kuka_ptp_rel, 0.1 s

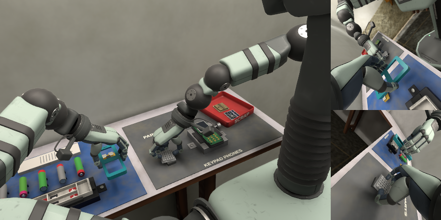R joints 121 20 69 112 31 -11 -67, 408 71 12, 1 3 -100, 19 98 3, 19, tips 14 17 91, 14 60 92, 5 37 56, -8 34 51. L joints 148 59 47 111 52 -51 -114, 403 224 79, 0 0 -100, 0 100 0, 46, tips 13 -9 104, 17 -68 105, 3 -68 106, -11 -68 102. Torso joints 529. Base. Camera -126 277 569, 76 -31 -57, -43 -90 -8

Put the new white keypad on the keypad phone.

R: PTP_REL {A1 0.71, A2 0.12, A3 0.35, A4 -0.12, A5 0.25, A6 -0.79, A7 0.41}
R: GRIP(4.1)
R: SET_thumb({thumb_x 0.0, thumb_y 1.1, thumb_z -0.6})
R: SET_middle({middle_x 0.0, middle_y 0.0, middle_z -1.5})
L: GRIP(30.8)
